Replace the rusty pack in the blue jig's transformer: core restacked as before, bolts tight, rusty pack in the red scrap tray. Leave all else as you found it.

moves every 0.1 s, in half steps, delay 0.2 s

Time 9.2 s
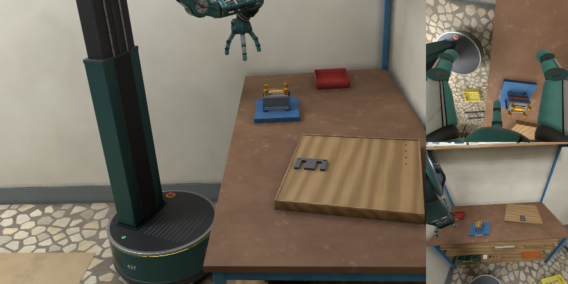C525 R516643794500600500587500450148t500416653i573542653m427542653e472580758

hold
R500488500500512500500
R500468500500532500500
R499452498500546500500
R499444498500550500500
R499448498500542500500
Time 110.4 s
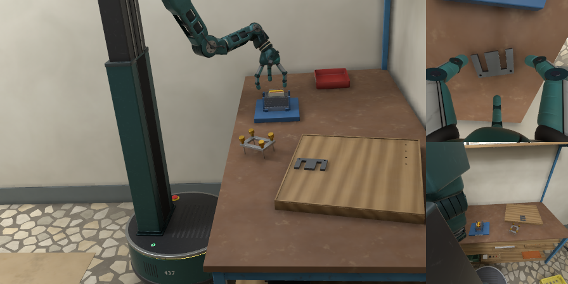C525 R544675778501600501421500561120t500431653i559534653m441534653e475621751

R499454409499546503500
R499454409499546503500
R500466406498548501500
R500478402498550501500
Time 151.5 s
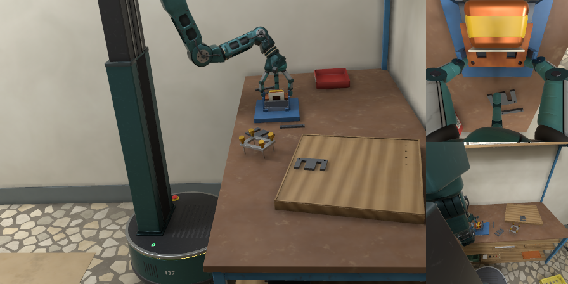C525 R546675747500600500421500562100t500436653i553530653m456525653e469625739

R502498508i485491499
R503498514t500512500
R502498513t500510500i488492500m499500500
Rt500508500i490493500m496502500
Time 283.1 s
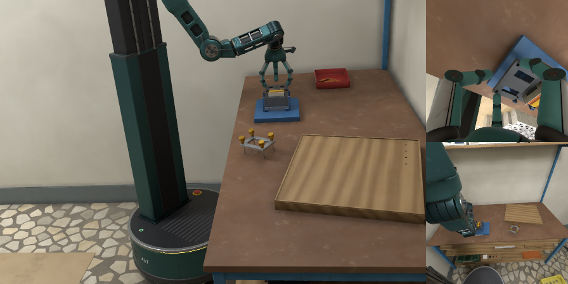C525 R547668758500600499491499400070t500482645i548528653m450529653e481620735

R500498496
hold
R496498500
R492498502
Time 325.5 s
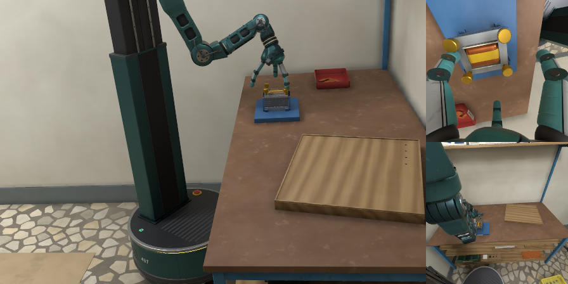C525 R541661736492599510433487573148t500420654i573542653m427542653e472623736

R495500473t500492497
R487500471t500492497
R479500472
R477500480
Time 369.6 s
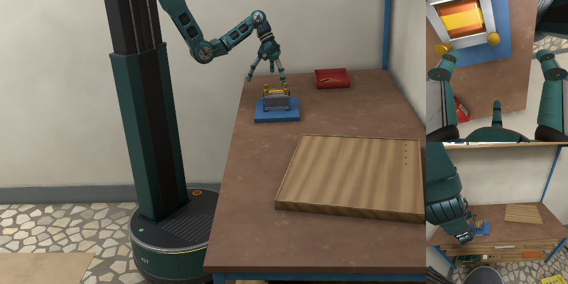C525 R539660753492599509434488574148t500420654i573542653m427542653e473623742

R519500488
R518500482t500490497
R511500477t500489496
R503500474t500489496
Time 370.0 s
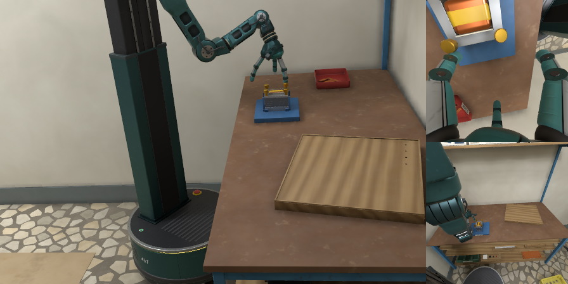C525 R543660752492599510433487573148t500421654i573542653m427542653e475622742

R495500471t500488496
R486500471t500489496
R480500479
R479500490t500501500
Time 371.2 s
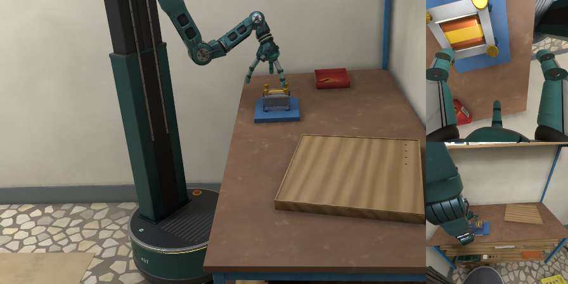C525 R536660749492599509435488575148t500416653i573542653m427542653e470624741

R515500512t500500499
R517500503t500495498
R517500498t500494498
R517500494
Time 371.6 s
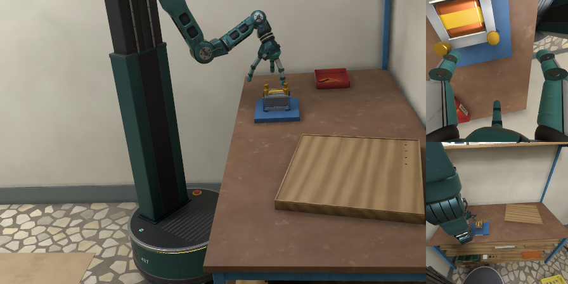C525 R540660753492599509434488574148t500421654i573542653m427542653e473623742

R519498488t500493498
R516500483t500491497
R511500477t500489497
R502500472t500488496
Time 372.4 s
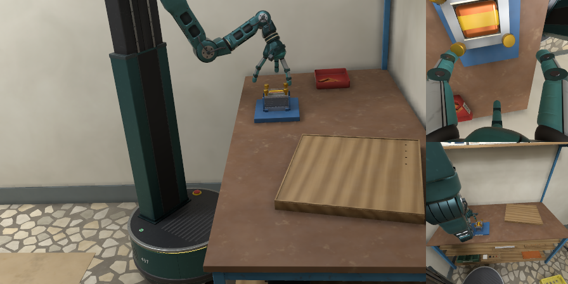C525 R543660748492599510432488572148t500410650i573542653m427542653e474622740

R481500498t500502501
R484500508t500507503
R487500513t500508503
R488500517t500510504
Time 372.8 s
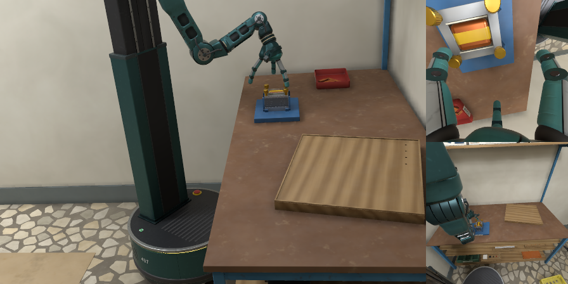C525 R539660747492599509434488574148t500408649i573542653m427542653e471623740

R490500521t500511504
R497500526t500512505
R506500526t500511504
R516500523t500507502
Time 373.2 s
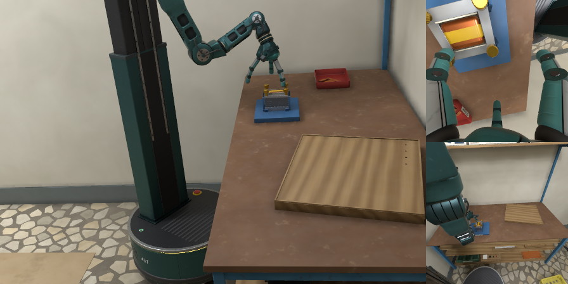C525 R536660749492599509435488575148t500415652i573542653m427542653e470624741

R520502517t500502500
R518502504t500496499
R516500496t500494499
R516498492t500495499
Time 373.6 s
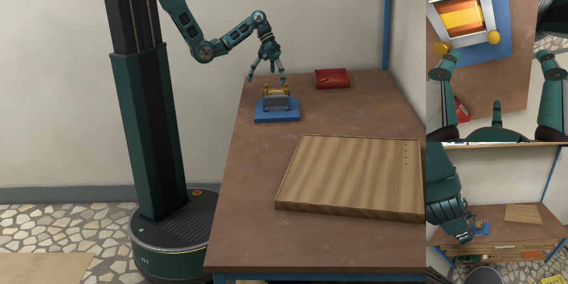C525 R540661753492599509434488574148t500421654i573542653m427542653e473623742

R516498487t500493497
R515500481t500490496
R511500477t500488496
R503500474t500487495
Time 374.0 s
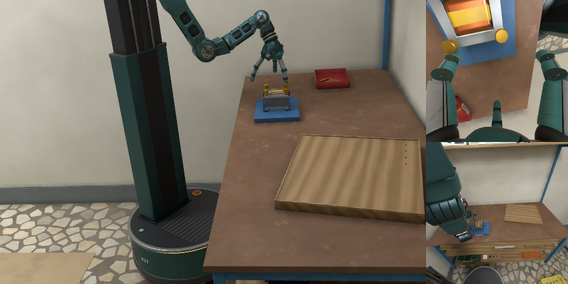C525 R543661752492599510433487573147t500423655i573542653m427542653e475622742

R495500471t500486495
R486500471t500487495
R477500476t500493497
R477498489t500500499
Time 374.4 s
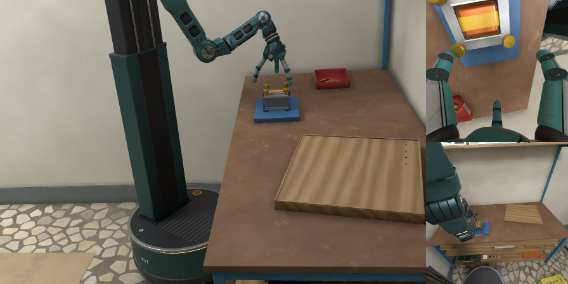C525 R543661748492599509432487573148t500409650i573542653m427542653e474622740

R482500500t500504501
R485502510t500507503
R487500513t500507504
R488500517t500509505
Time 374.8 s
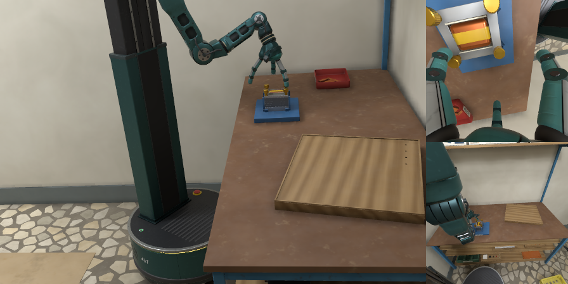C525 R539661747492599509434488574148t500408649i573542653m427542653e471624740

R493500521t500511505
R497500526t500512505
R507500528t500511503
R516500523
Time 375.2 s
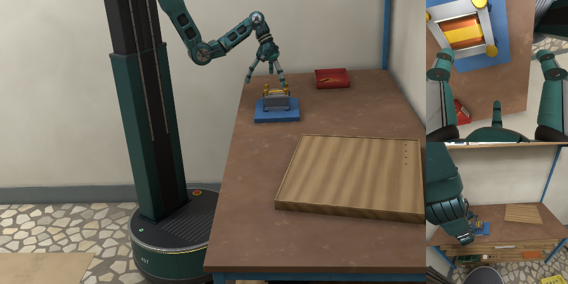C525 R536660749492599509435488575148t500415653i573542653m427542653e470624741

R519502511t500500499
R519500502t500495499
R516500496t500494499
R516498492t500495499
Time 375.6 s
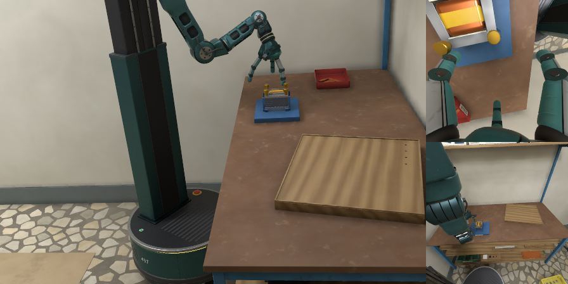C525 R540661753492599509434488574148t500420654i573542653m427542653e473622742

R516500487t500493498
R513500482t500491496
R508500476t500490496
R500500473t500489495
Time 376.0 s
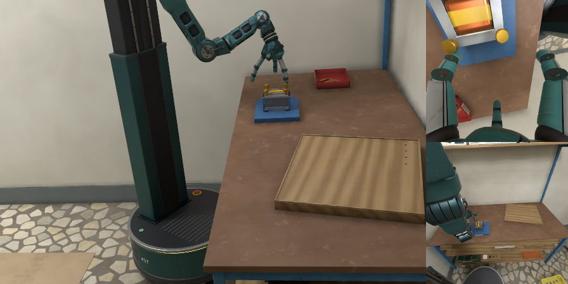C525 R543661752492599510433487573148t500422655i573542653m427542653e475622742

R495500473t500487495
R493500477t500486494
Rt500489495
hold
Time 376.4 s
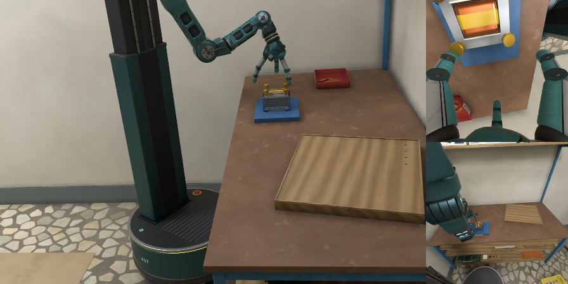C525 R544661749492599510432487572148t500411651i573542653m427542653e475622741

Rt500504502
Rt500507504
hold
R500502504t500506503
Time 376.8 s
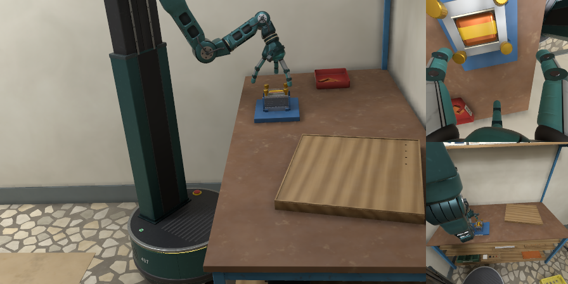C525 R543661747492599509434488574148t500410650i573542653m427542653e475622740

R501502506t500507503
Rt500508503
Rt500508503
R497502504t500509503
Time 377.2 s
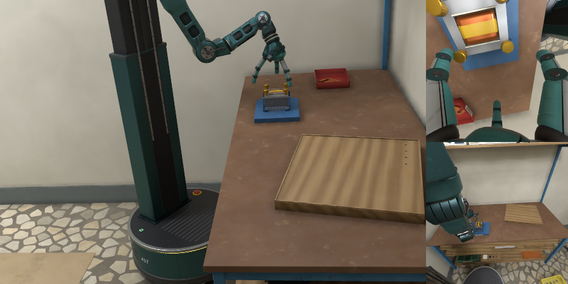C525 R543661748492599509434488574148t500412651i573542653m427542653e475622741

Rt500509503
R495502503t500510503
R488500499
R482500496t500510503
R476502496t500510503
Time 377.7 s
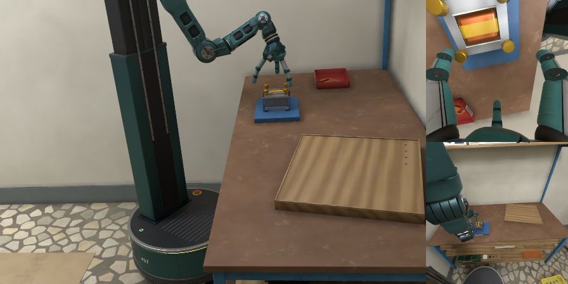C525 R543661748493599509434488574148t500413651i573542653m427542653e474622741

R474502502t500511504
R474500511t500513504
R478500518t500514505
R485500523t500515505
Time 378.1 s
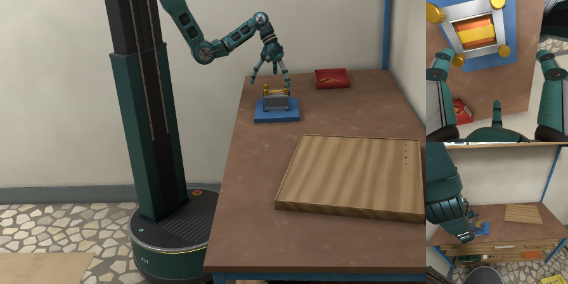C525 R540661746492599509434488574148t500411651i573542653m427542653e471623740

R494500528t500514505
R503500528
R507502519t500495499
R511500513t500490497
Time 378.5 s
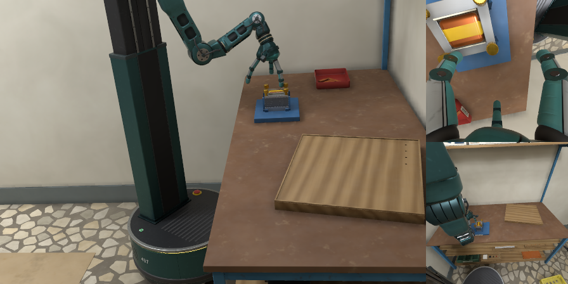C525 R537661751492599509434488574145t500426656i573542653m427542653e470624741

R514498506
R517500503t500495498
R518500500
R519500493t500495498
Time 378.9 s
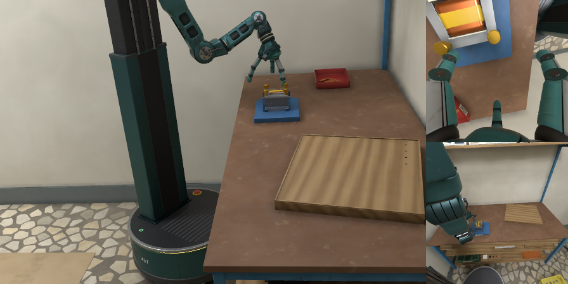C525 R539661753492599509434488574148t500419654i573542653m427542653e473622742

R515500486t500495498
R509500482t500495498
R504500478
R497500477t500494498
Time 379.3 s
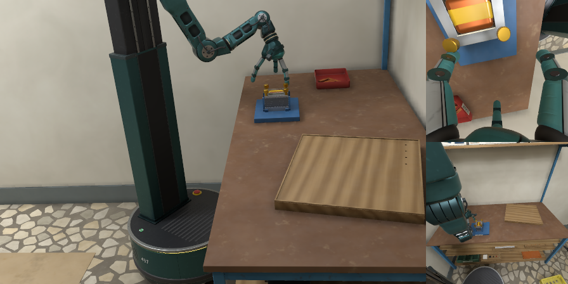C525 R543661752492599509433488573148t500419654i573542653m427542653e475621742

R491500478t500494498
R483500479t500496498
R479500486
R477500494t500502501
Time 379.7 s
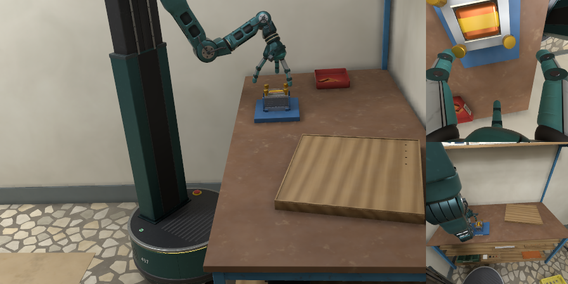C525 R543661749492599509433488573148t500411651i573542653m427542653e474622740

R479500502t500505502
R480502510t500507503
R481502516t500510504
R484502521t500512505
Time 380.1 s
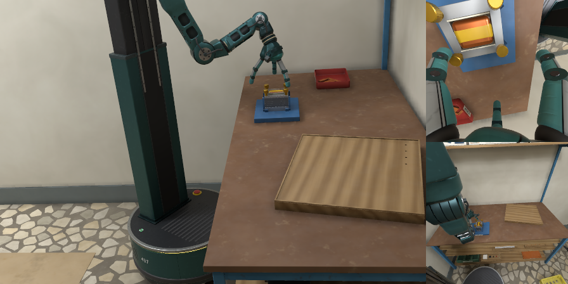C525 R540661747492599509434488574148t500407649i573542653m427542653e471623740

R490500525t500515506
R497500530t500517507
R503500532t500519507
R510500533t500522508
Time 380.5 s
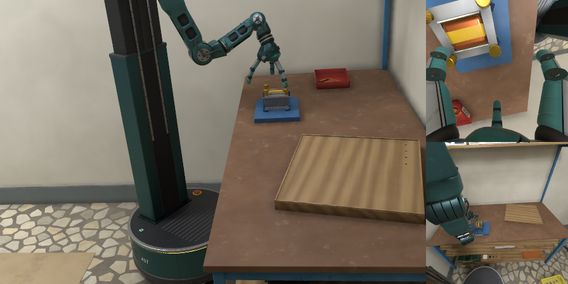C525 R538661749492599508435489575148t500405648i573542653m427542653e471623741

R515502526t500523508
R519502520t500523508
R520504512t500520506
R519506506
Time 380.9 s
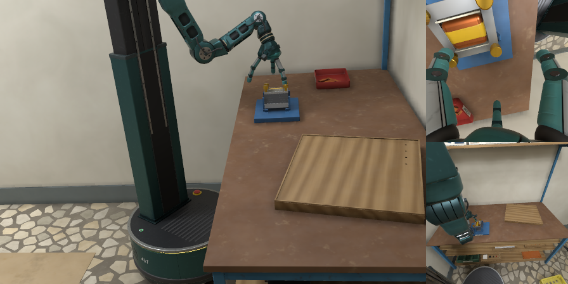C525 R540661752493599508436490576148t500414652i573542653m427542653e473622742

R517506498
R514506493t500508502
R510506493t500503501
R504506491t500499500
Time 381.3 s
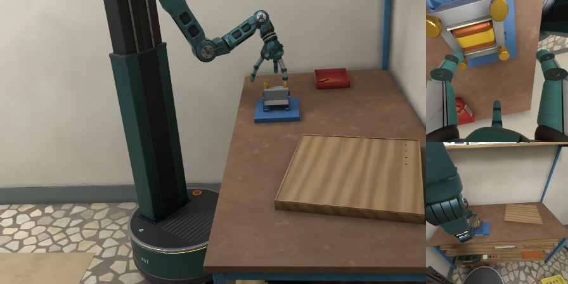C525 R542660750493599507436490576144t500427656i573542653m427542653e475622742

R498506492t500496499
R491506496t500497499
R487504500t500500499
R483502506t500505501
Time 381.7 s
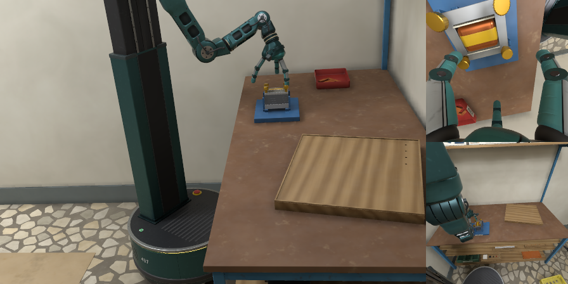C525 R542661747493599508435489575148t500418653i573542653m427542653e474622740

R478502509t500506502
R478500513t500508503
R480500519t500511504
R488500524t500513505
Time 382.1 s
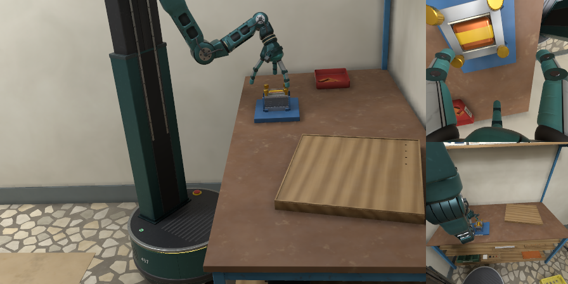C525 R540661747492599509434489574148t500410650i573542653m427542653e471623740

R494500528t500514505
R500500531t500515506
R507500532t500516505
R517500529
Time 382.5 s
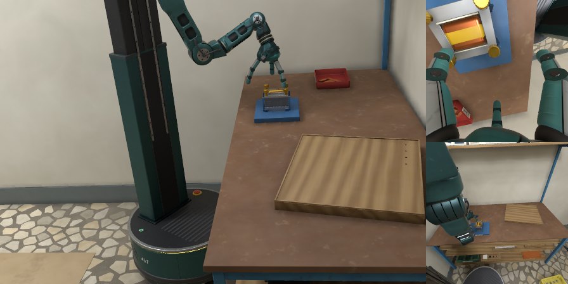C525 R537661749492599508436488576148t500412651i573542653m427542653e470624741

R525500523t500507502
R521502505t500494499
R517500494t500491498
R517498489t500492498
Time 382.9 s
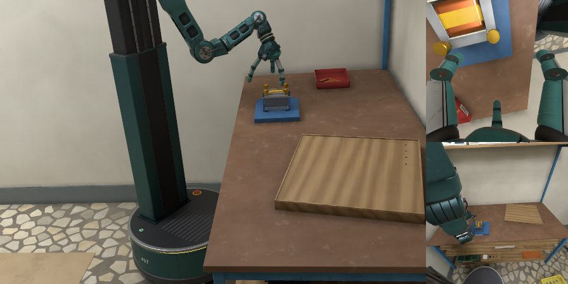C525 R540661754492599509434488574145t500426655i573542653m427542653e474622743

R518498487t500496498
R517500480t500495498
R515500477t500495498
R509500473t500496498
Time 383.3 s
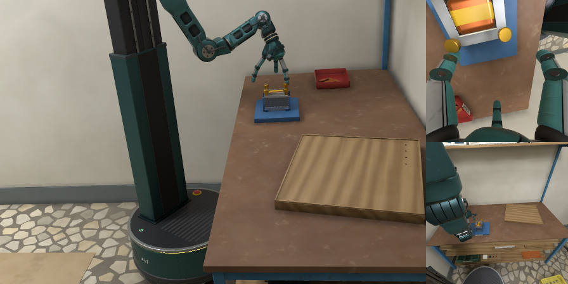C525 R544661752492599509433488573148t500419654i573542653m427542653e476621742

R504500478t500499499
R500500487t500501500
hold
hold
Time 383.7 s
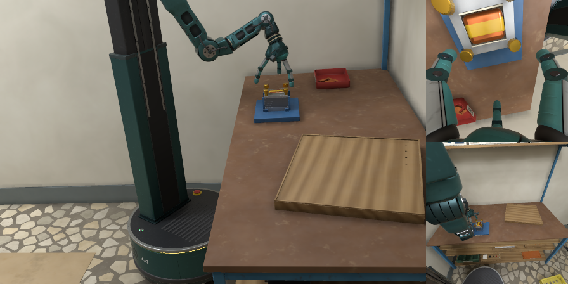C525 R546661746492599509434488574148t500415652i573542653m427542653e477621740

R501490502t500502501i499499500m501499500
R500480500t500508501i494497500m506497500
R500476500t500512500i490494499m510494499
R500482500t500511499i491495499m509495499
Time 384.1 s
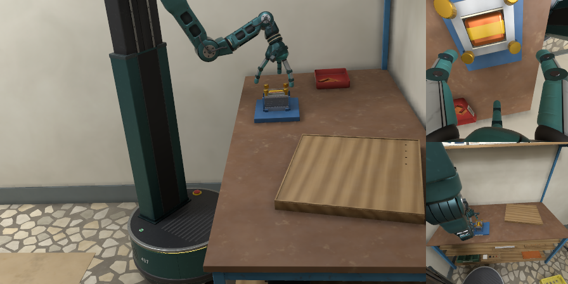C525 R546660747492599509434488574148t500417653i572542653m428542653e477621740

R500490500t500508499i491495499m509495499
Rt500505500i489494500m510494500
Rt500505500i489494500m511494500
Rt500505500i489493500m511494500
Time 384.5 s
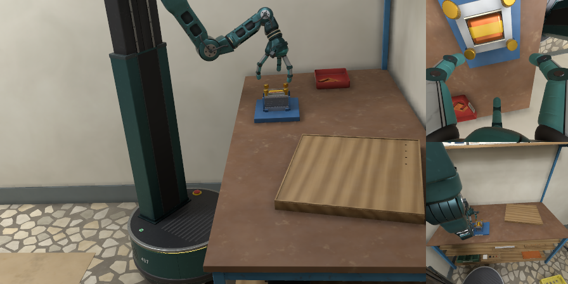C525 R546657747492599509434488574122t500430652i560535652m440535652e478620741

Rt500507500i489494500m511494500
Rt500508500i489494500m511494500
Rt500509500i489494500m511494500
R499498498t500509500i490494500m510494500
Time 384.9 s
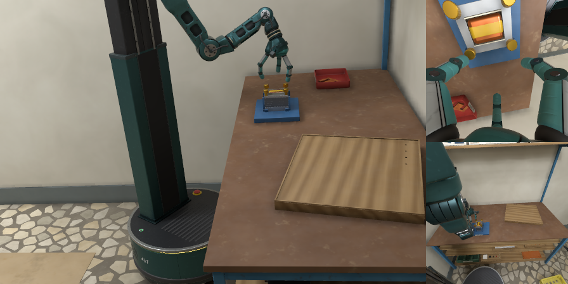C525 R546657746492599509434488574097t500437652i546527652m453527652e478620741

Rt500509500i490494500m510494500
Rt500509500i490494500m510494500
Rt500511500i490494500m510494500
Rt500512500i490494500m510494500
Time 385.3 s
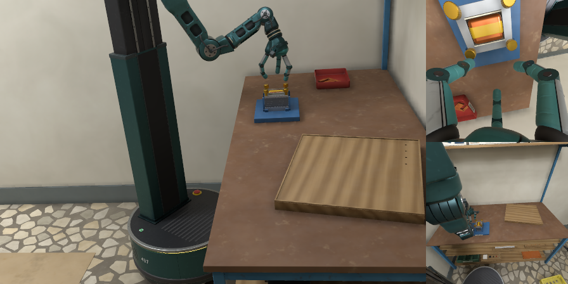C525 R546656746492599509434488574071t500449652i534520652m465520652e478620741

Rt500512500i490494500m510494500
Rt500512500i496498500m504497500
Rt500512500i496498500m505497500
R500498500t500512500
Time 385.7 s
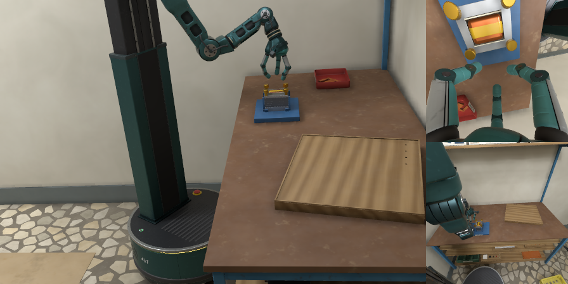C525 R546656746492599509434488574043t500463652i523513652m477513653e478620741

R500490500t500504498i491495497m509495497e500488500
R500474500t500499500i499500500m501500500e500472500
R500458500t500502499i498499499m502499499e500460500
R500446500t500514496i488493494m513492494e503456501
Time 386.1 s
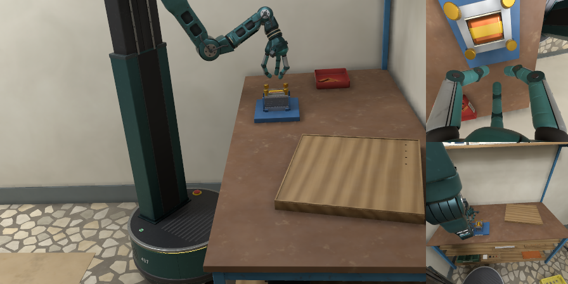C525 R546655746492599509434488574027t500474652i518510651m483510651e478618741

R500448500t500525489i474485483m526485483e503456501
R500456500t500497502i504502502m495503502e501458502
R500460500t500490505e500458500
R500460500t500488506e500458500
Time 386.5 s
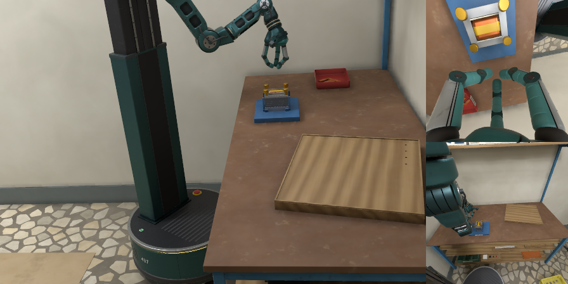C525 R546644746492599509434488574000t500490646i506504645m495503645e479608741

R500458500e500458500
R500466500e497460499
R500480500e496470500
hold
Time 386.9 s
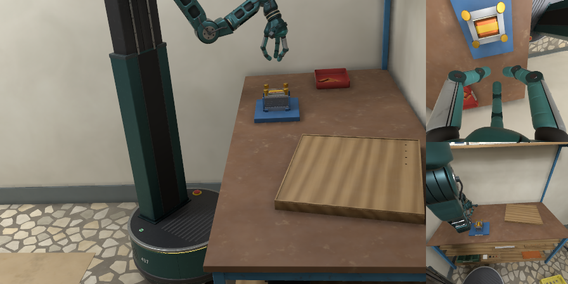C525 R546635746492599509434488574028t500477652i519511652m480511652e479599741

hold
R500500500
hold
hold
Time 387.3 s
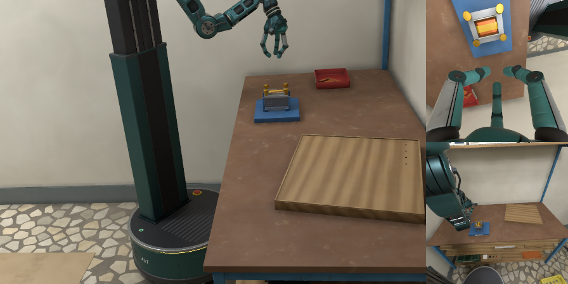C525 R546634746492599509434488574029t500477653i519511652m480511652e478598741

R502508495499492498500
R509524487498480496500
R515546477496466496500
R521564467496452491500
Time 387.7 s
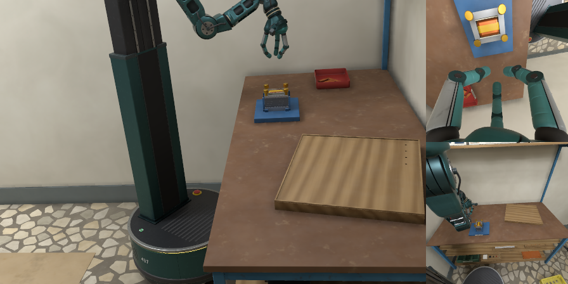C525 R547636745492599508429489569029t500477653i519511652m480512652e477598740

R526574462495442489500
R527578460494438487500
R523572466495448489500
R515564477498464492500
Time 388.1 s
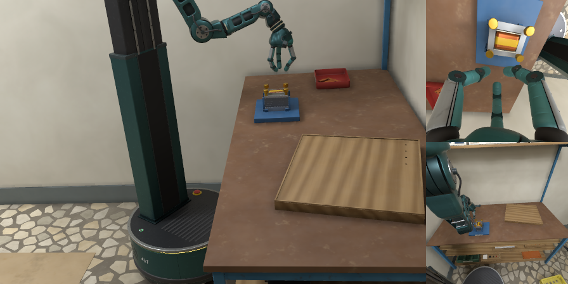C525 R552651738496600502407496536029t500477653i519511652m480512652e472601736

R509548487499480494500
R502536495
R500520500
R500508500
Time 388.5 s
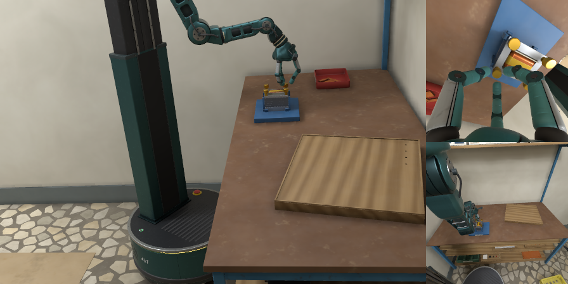C525 R554662734500600500402500519029t500477653i519511652m480512652e471601734

hold
hold
R500502500t500504500i498499500m503498500
Rt500505500i496498500m504497500
Rt500505500
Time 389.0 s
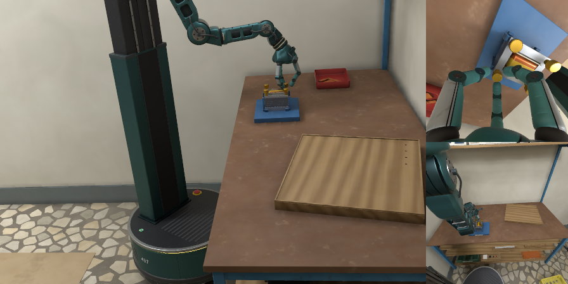C525 R554664734500600500402500519028t500478653i519511652m480511653e471601734

R500500500t500505500i496498500m505497500
Rt500505500i496498500m505497500
Rt500505500i496498500
Rt500504498i496498498m505497498
